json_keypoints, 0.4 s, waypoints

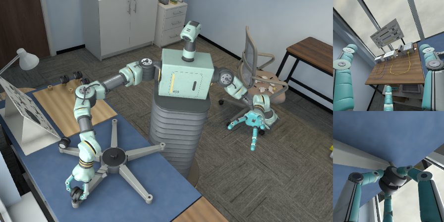R 623 -463 70, 31 -18 -93, 82 -45 36, 39, tips 0 -20 145, 26 14 144, -29 15 144. L 474 251 367, 88 -47 -7, -47 -88 -4, 142, tips 0 82 147, 71 -41 147, -71 -41 147. Base. Camera 1276 -217 1172, -74 9 -66, 1 99 12
{"right": {"points": [585.3, -440.5, 181.6, 598.7, -449.4, 59.1, 646.6, -475.7, 80.2], "thumb": [0.0, -19.7, 144.7], "index": [26.2, 14.0, 144.3], "middle": [-28.9, 14.8, 144.3]}, "left": {"points": [368.8, 307.4, 375.9, 436.1, 179.7, 363.9, 512.8, 322.4, 370.0], "thumb": [0.0, 82.0, 146.6], "index": [71.1, -41.0, 146.5], "middle": [-71.0, -41.0, 146.6]}, "base": [0.0, 0.0, 0.000]}

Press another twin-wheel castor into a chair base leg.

{"right": {"points": [588.8, -442.9, 179.9, 607.7, -454.9, 60.2, 642.1, -473.7, 74.8], "thumb": [0.0, 1.8, 132.2], "index": [-4.5, -2.3, 127.5], "middle": [3.3, -2.4, 127.6]}, "left": {"points": [372.7, 305.3, 375.2, 439.9, 177.6, 362.9, 516.6, 320.3, 369.0], "middle": [-71.1, -41.0, 146.5]}, "base": [0.1, 0.0, 0.001]}
